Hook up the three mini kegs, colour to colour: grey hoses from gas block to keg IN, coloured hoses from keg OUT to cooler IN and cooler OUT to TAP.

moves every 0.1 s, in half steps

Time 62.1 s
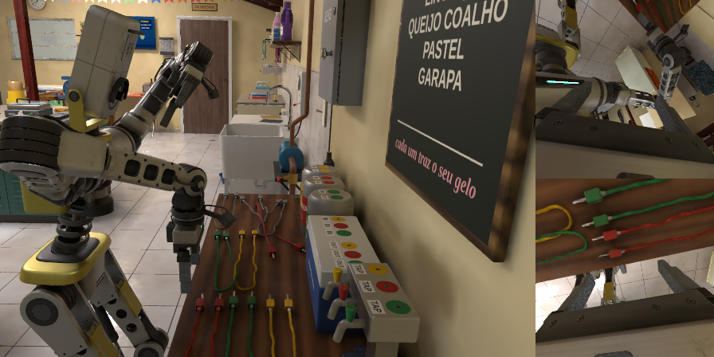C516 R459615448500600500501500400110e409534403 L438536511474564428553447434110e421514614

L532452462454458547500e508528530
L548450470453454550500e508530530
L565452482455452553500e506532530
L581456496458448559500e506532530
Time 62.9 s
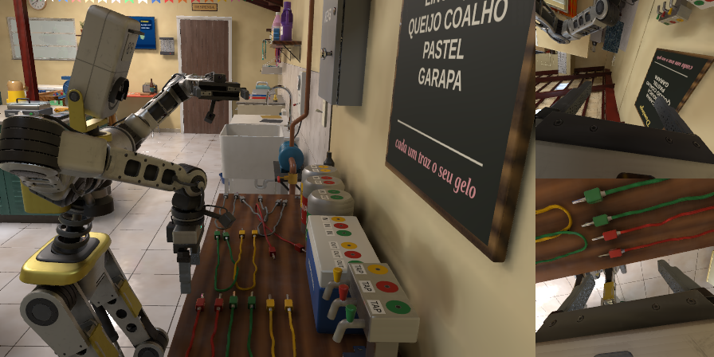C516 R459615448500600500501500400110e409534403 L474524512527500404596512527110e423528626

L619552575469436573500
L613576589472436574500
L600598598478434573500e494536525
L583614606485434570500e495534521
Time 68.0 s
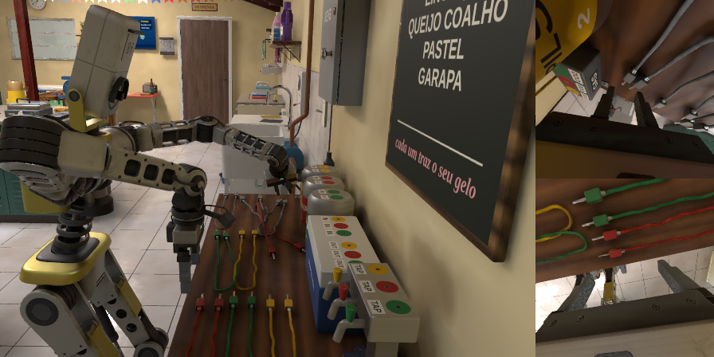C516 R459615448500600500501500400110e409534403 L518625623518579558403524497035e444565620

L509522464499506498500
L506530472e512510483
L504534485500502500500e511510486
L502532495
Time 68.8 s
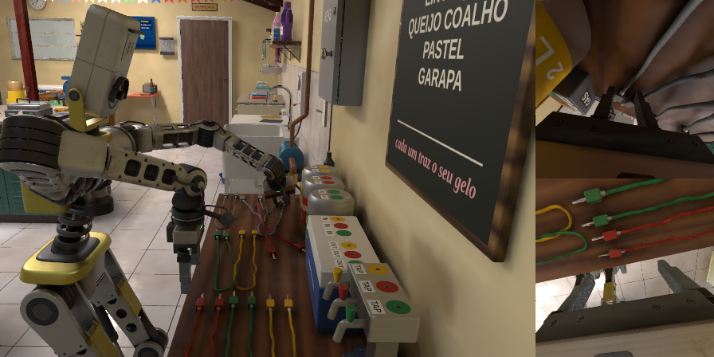C516 R459615448500600500501500400110e409534403 L516634617520579557403525500035e445568620

L493500504
L512500501
L521500501
L516500510
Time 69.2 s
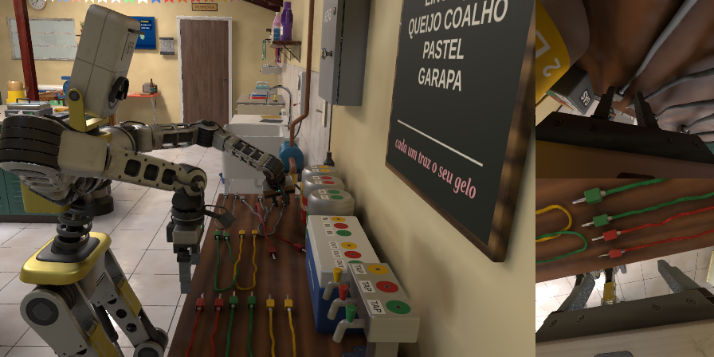C516 R459615448500600500501500400110e409534403 L517634618520579557403525500035e445568619

L508500521
L505500529
L505500529
L503500516
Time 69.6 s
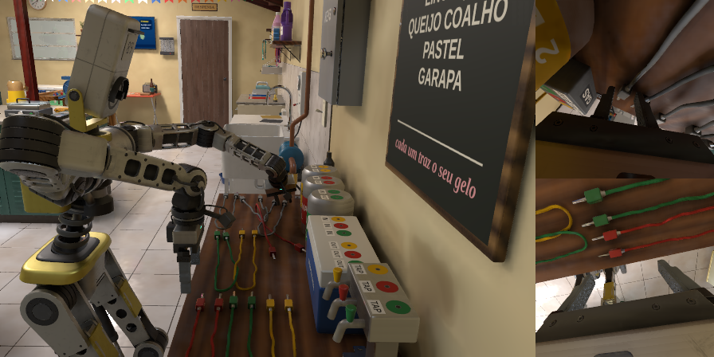C516 R459615448500600500501500400110e409534403 L518634623520580557403525500035e445568620

hold
L500500500
L500500500500500500465
hold
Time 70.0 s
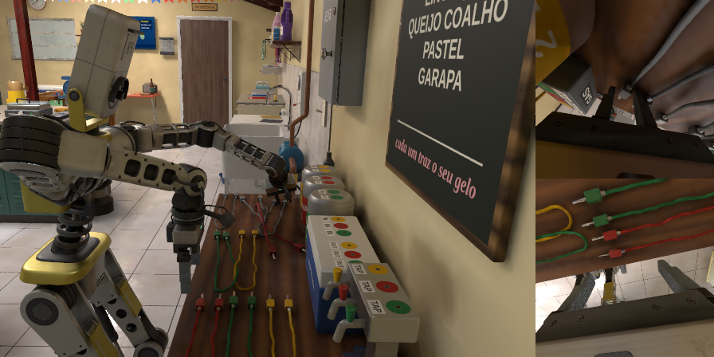C516 R459615448500600500501500400110e409534403 L519634624520579557403525500019e445568620

hold
hold
hold
hold
L497488499
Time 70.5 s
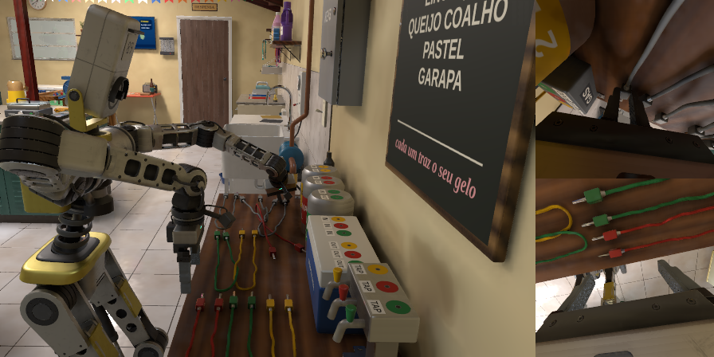C516 R459615448500600500501500400110e409534403 L518634624520579557403525500017e445568620

L496476500497500499500
L493464499491496495500
L492456497485492492500e480476523
L496452493478488491500e481474520
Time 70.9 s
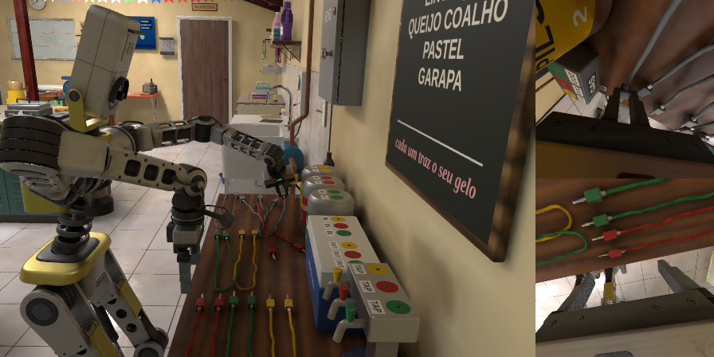C516 R459616448500600500501500400110e409534403 L517625623522583551404529494017e442565624

L503452492472486489500e486478516
L510452488471484486500
L516452488471484486500
L518452487471486487500
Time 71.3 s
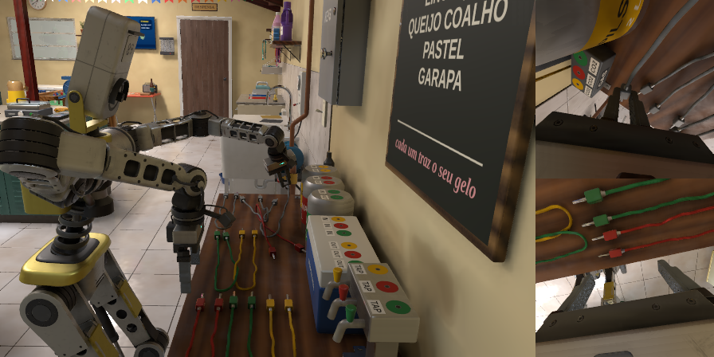C516 R459615448500600500501500400110e409535403 L520614621525591534409534475017e438561627

L518452487471486486500
L518452487472484485500
L519452488471484486500
L519452488471486486500
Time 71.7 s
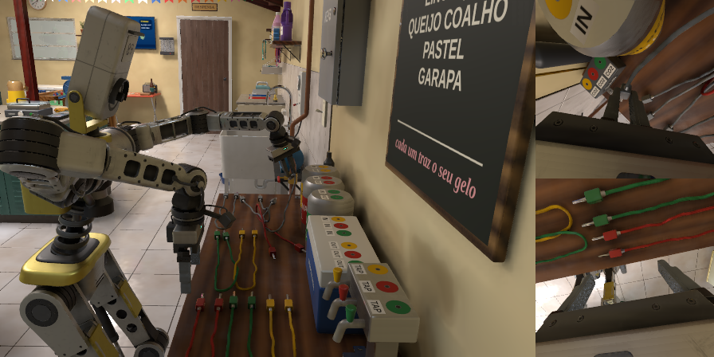C516 R459615448500600500501500400110e409535403 L524604618533593517417537457017e437559628

L519450488471486487500
L518450487471484487500
L519450484471486486500
L519450488472486485500
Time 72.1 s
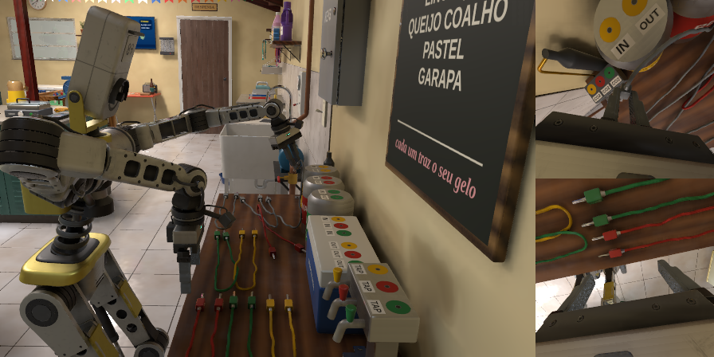C516 R459615448500600500501500400110e409535403 L528592615541591500427533441017e436558629

L519450488471484486500
L521450488471484486500e495486503
L521450488471486486500e495488503
L522454487471486486500
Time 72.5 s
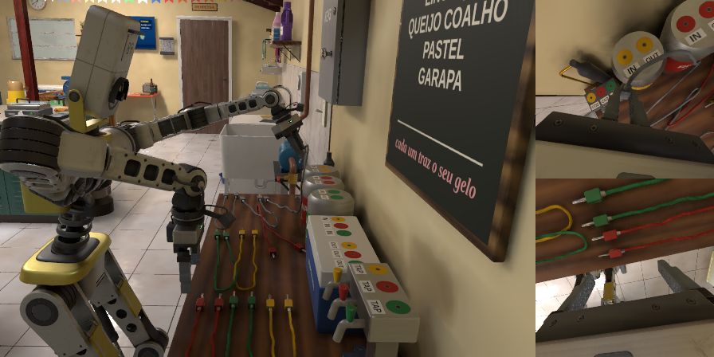C516 R459615448500600500501500400110e409534403 L532581612552584486438526426017e435555629

L526462485471486486500
L531470482471486486500
L535480481471484487500
L539490481473484486500
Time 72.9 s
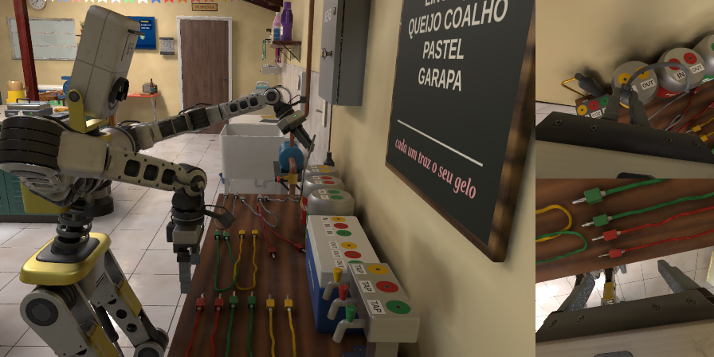C516 R459615448500600500501500400110e409535403 L540575608563574475450514415017e436557628

L543498479472486485500
L542502481473488486500
L537504484477488489500
L526504489485492492500
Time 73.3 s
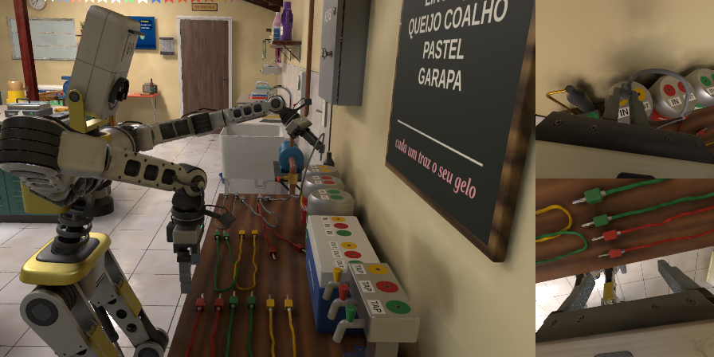C516 R459615448500600500501500400110e409535403 L548576604572562468459501409017e439561626

L514502493491496495500
L507500496496498497500
hold
hold
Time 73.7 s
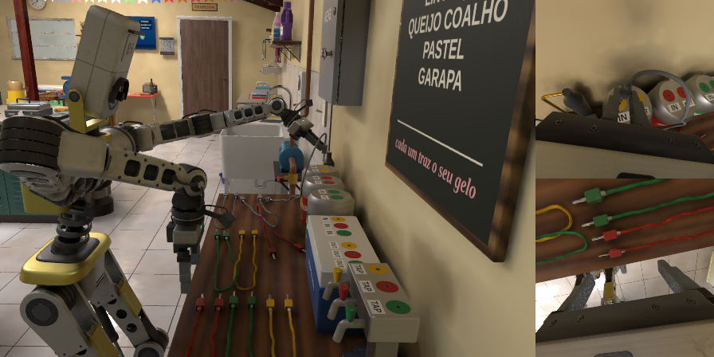C516 R459615448500600500501500400110e409535403 L550576604573560468460500408017e440562626

hold
hold
hold
L499510503501500502500
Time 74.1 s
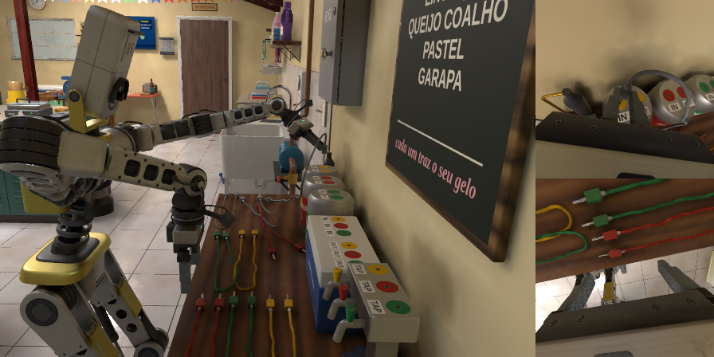C516 R459615448500600500501500400110e409535403 L550576604573560468460500408017e440562626

L497520504500500504500
L497522504
L498520501
L500518500
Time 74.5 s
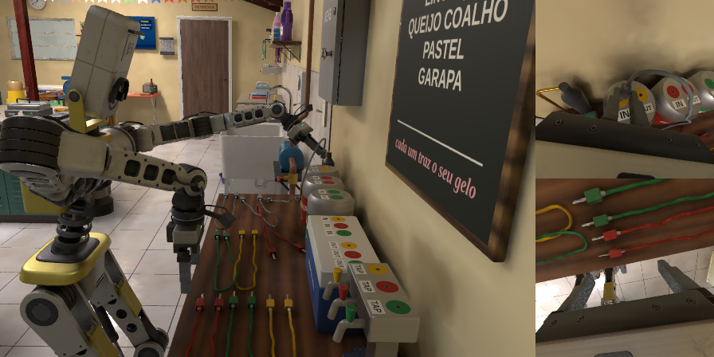C516 R459615448500600500501500400110e409535403 L549581604572562468460499408017e440563626

L502514499
L505512497
L509516496
L505522497502500504500
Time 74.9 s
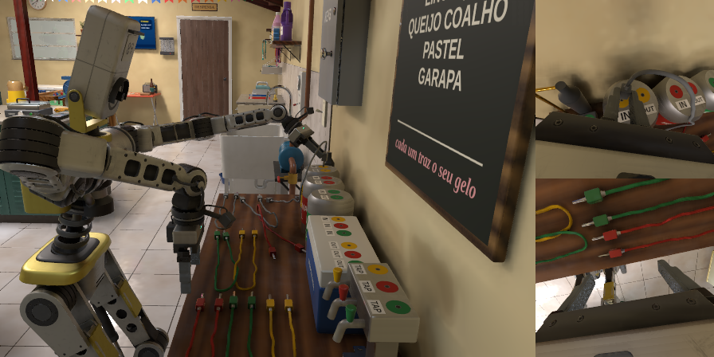C516 R459615448500600500501500400110e409535403 L550583604572562468460499408017e440564625

L502522499502500504500
L500532500
L498542501502500508500e502502499
L500550500
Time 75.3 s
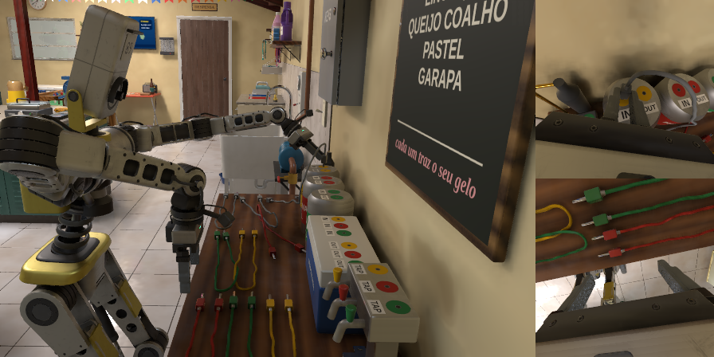C516 R458615448500600500501500400110e409534403 L550585604572562468460500408017e440565626

L502552499504500512500
L502562499505500515500
L502572499
L502582499506502517500
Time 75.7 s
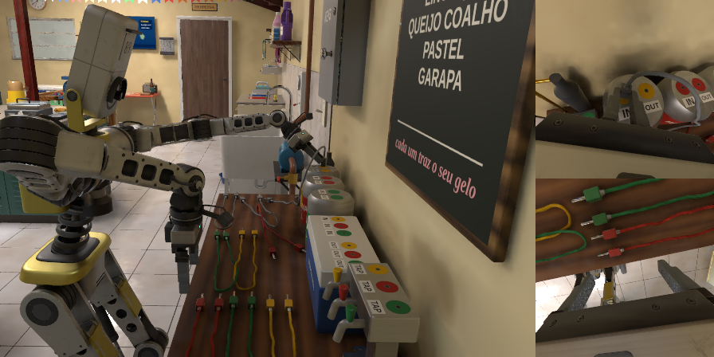C516 R458615448500600500501500400110e409534403 L550589604572562469460500408017e440566626

L504576498504502518500
L502574499505500515500
L500572500504500512500
L502554499503502510500
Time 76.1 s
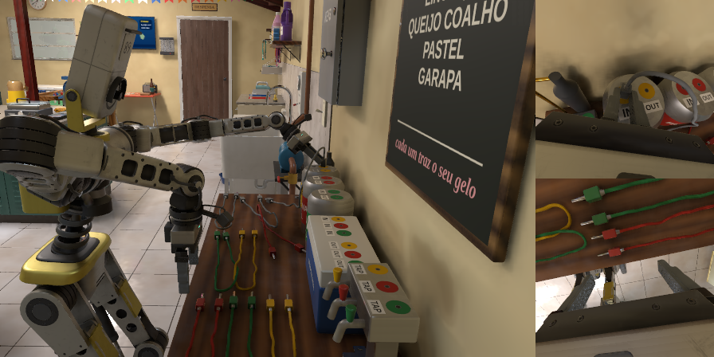C516 R458615448500600500501500400110e409534403 L549589604574560469461500408017e439567627

L502532499502502508500
L502512499501502502500
L501494497499502498500
L501490497
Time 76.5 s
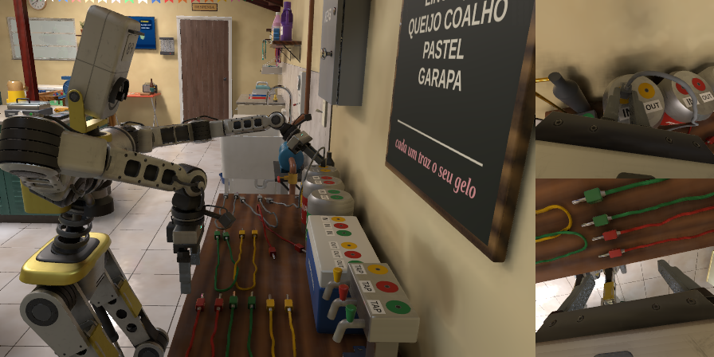C516 R459616448500600500501500400110e409535403 L549589604573560468460500408017e438567628

hold
L499488498498500496500
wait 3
L497498499500500500500
hold
hold
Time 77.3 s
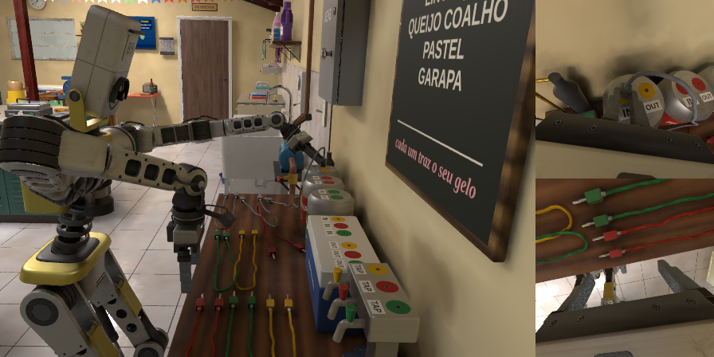C516 R459615448500600500501500400110e409534403 L550589604573560468460500408017e438567628

hold
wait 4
L499498498500500500521
hold
hold
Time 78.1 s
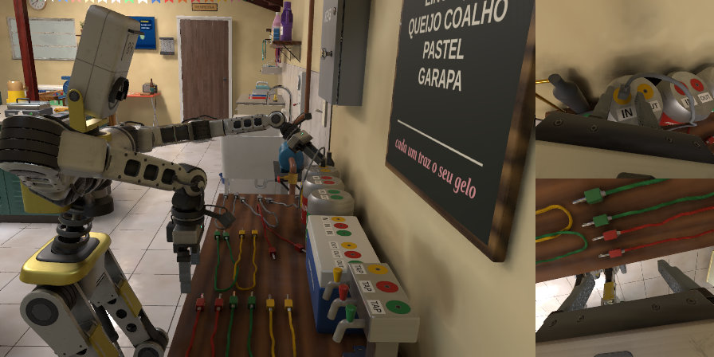C516 R459615448500600500501500400110e409534403 L549588604573560468460500408038e438567628

L499506503
L497502504
L487492506498500496500
L476482510499502498500
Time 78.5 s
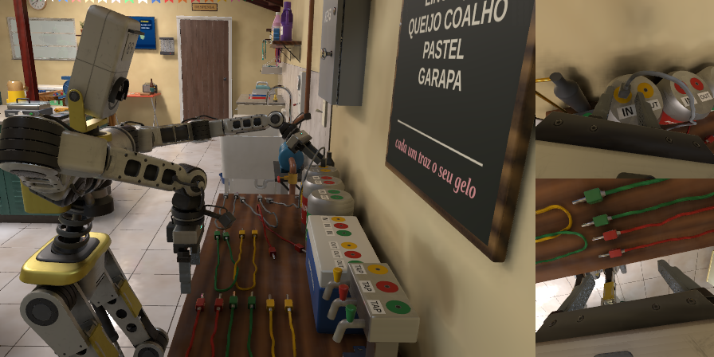C516 R459616448500600500501500400110e409534403 L548587604574559468460500408038e437567629

L456482519505504506500
L444484526512504512500
L444498526520508517500
L447514524523510524500
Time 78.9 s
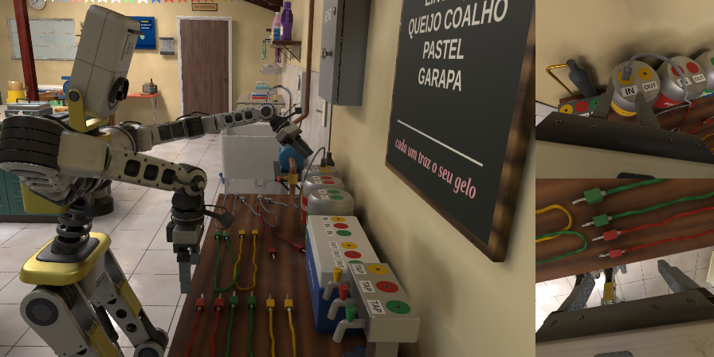C516 R459615448500600500501500400110e409534403 L537585610568568471456505410038e431565635

L452528521525510528500
L453536523527510527500
L453538523526510525500
L453538523526510525500
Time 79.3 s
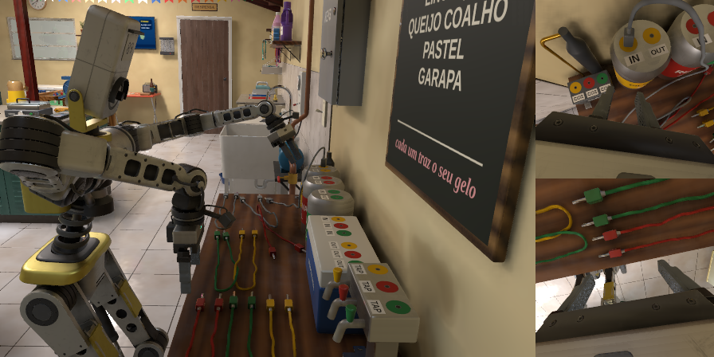C516 R459615448500600500501500400110e409534403 L527592615550584481448512415038e429563635

L453536523526512525500e498488501
L453534523526510525500
L453534523524510526500
L453536523524510526500
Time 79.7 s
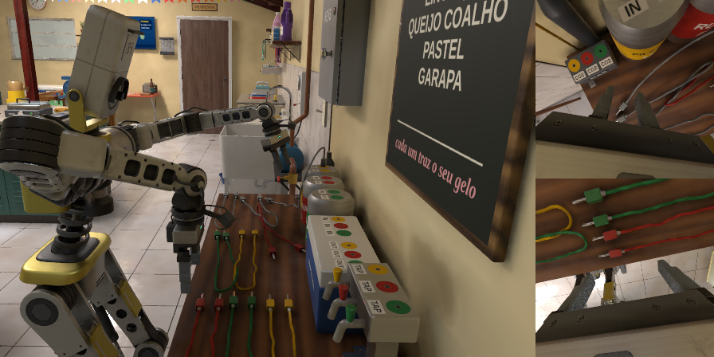C516 R459615448500600500501500400110e409534403 L516600620532595495438517423038e429561636

L454536525526510525500
L454534525527510527500
L458534523527510527500
L463536520526510525500
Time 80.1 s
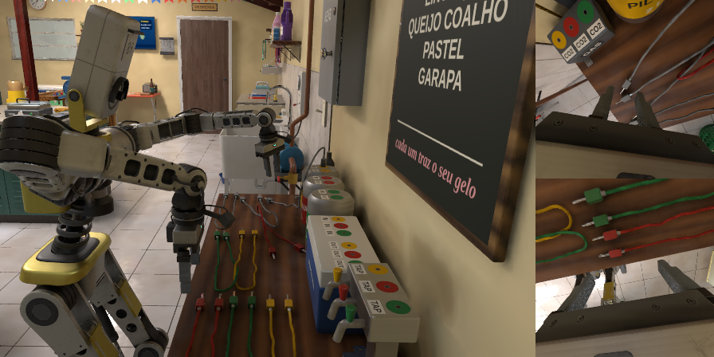C516 R459615448500600500501500400110e409534403 L506607625513598513429518432038e429561635

L473538518526510525500
L483540515526510525500
L493544512526510525500
L501544511524510526500
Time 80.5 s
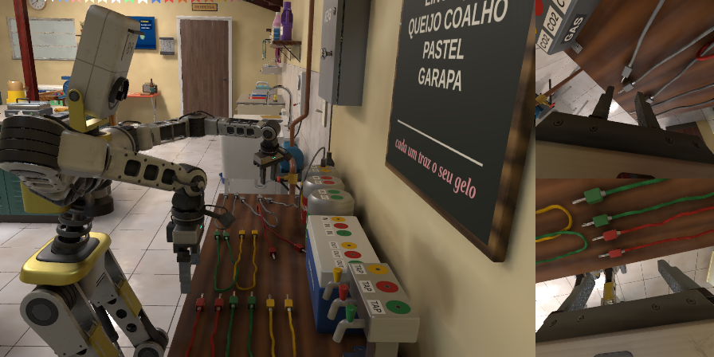C516 R459615448500600500501500400110e409534403 L502616629496595532421516441038e435563631

L505542506522508522500e542510459
Re500500500 L509536505520508517500e536508460
L508526503513506513500
L505514502508502507500
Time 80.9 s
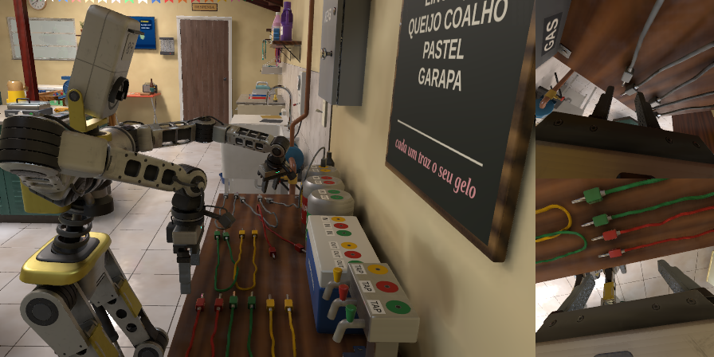C516 R459616448500600500501500400110e409534403 L503625630484587546415512448038e443566622

L501504502504502503500
L500502500
hold
hold
hold
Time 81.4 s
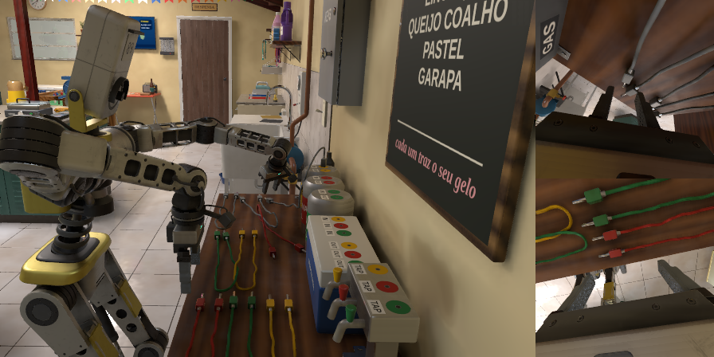C516 R459615448500600500501500400110e409534403 L504625630483586548415512449038e444566621

L500510500
L500522500500504500500
L502534499502506499500
L504538498502508499500
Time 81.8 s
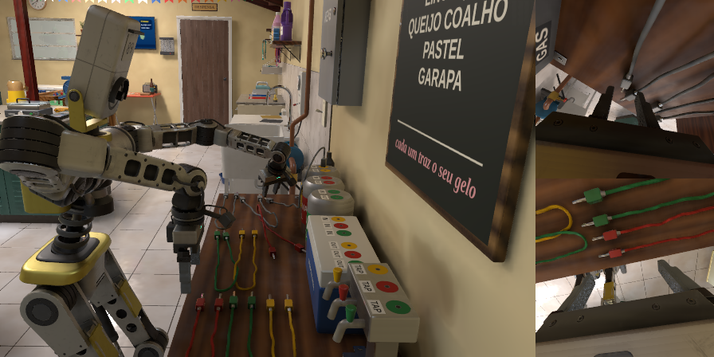C516 R459615448500600500501500400110e409534403 L504630630485586548414512451038e444568621

L504534498
L502526499500504500500
L500514500
hold
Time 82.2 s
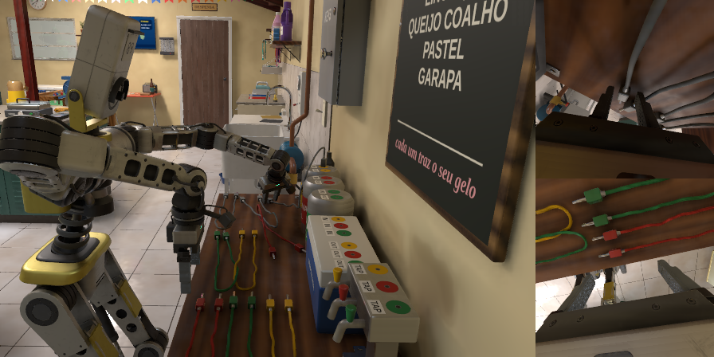C516 R459615448500600500501500400110e409534403 L504635630486586549412512454038e444571621

hold
L500500500499500498462
hold
hold
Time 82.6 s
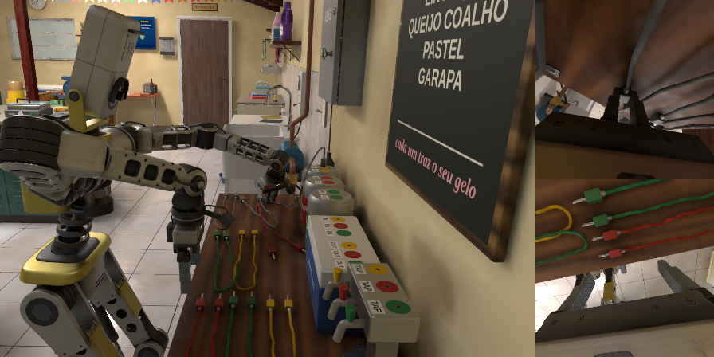C516 R459615448500600500501500400110e409534403 L504635630487586549412513454017e444571621

hold
hold
hold
L498488501
L497474499
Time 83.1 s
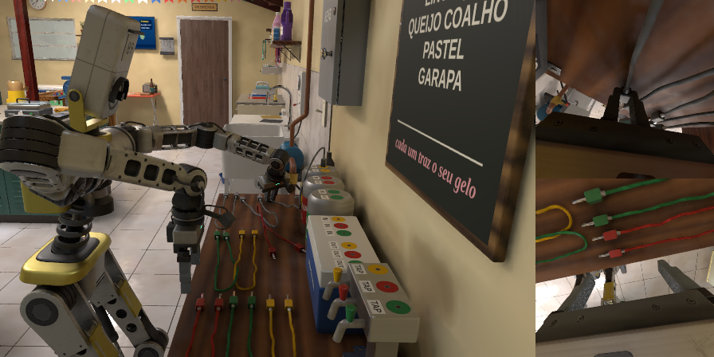C516 R459615448500600500501500400110e409534403 L504634630487586549412513454017e443570622

L495466498495496494500
L492462497488492486500
L499464503486486480500
L508470507484484477500
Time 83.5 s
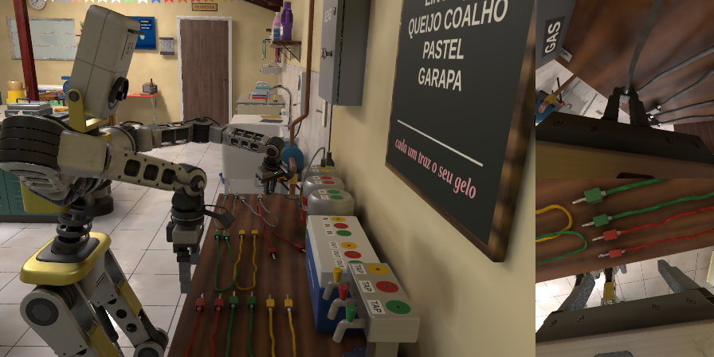C516 R459615448500600500501500400110e409534403 L503626630494591540418519446017e439567627

L520476513483484475500
L528478515480484474500
L531480518480484474500
L532480520483484475500
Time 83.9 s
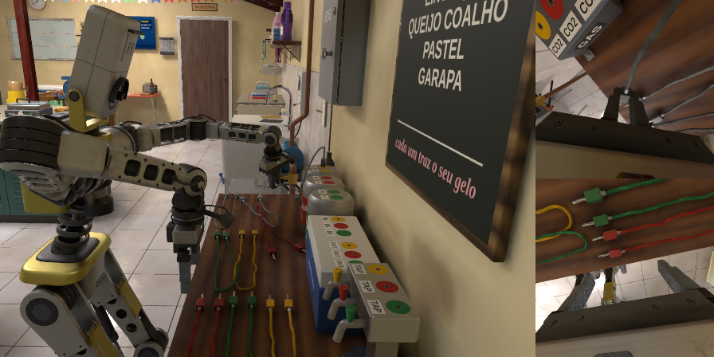C516 R459615448500600500501500400110e409534403 L510621633509596527430525434017e434566632

L532480520483484475500e487492511
L534480519482484473500
L532478520482484473500
L532478520482484473500
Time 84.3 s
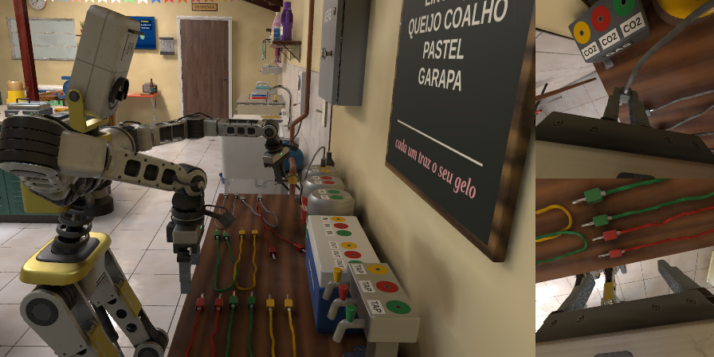C516 R459615448500600500501500400110e409534403 L517616638525595516444528422017e431565634

L532476520482484473500
L532476520481484476500
L532476520481484476500
L532478520483484475500
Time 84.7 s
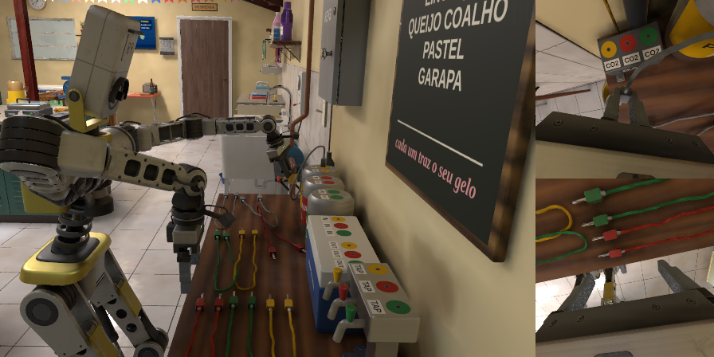C516 R459615448500600500501500400110e409534403 L524611642542590507460526412017e429566636

L532478520482484473500
L534478519482484473500
L536484514483484475500
L537490511483484475500
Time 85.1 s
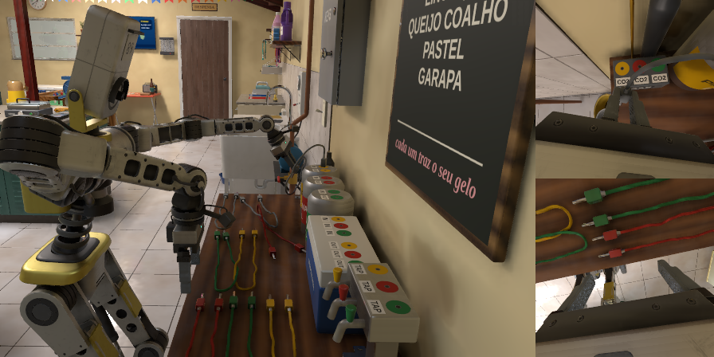C516 R459615448500600500501500400110e409534403 L532607646559581502476520405017e428567637

L539492507482484473500
L541496506480484474500
L544500503480484474500
L543504501483484475500
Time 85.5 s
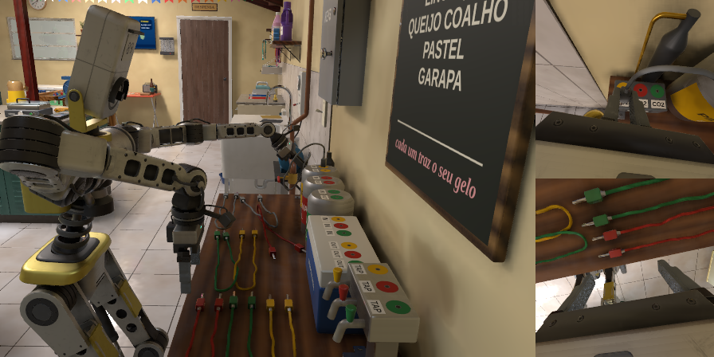C516 R459615448500600500501500400110e409534403 L541606647573568500491509401017e429571636

L538504501484484477500
L533502499486488480500
L525502501491492487500
L515502499496494491500
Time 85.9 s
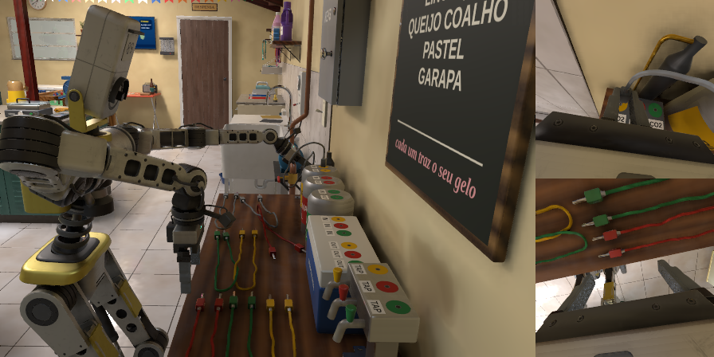C516 R459615448500600500501500400110e409534403 L548607647582558500500501400017e432575633

hold
L500500500499500498500
hold
hold
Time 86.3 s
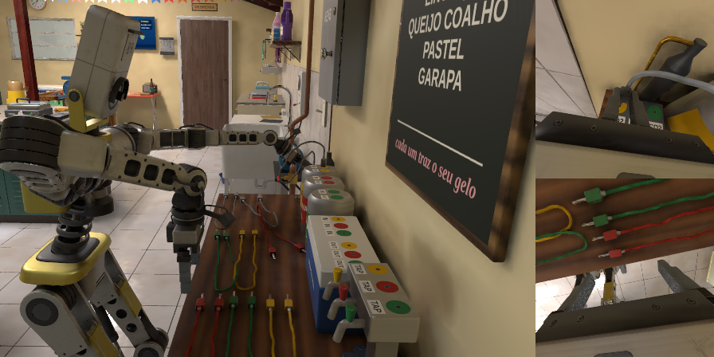C516 R459615448500600500501500400110e409534403 L548607647583556501501500400017e432575633

hold
hold
L500508500499500498500e496496502
L499514503
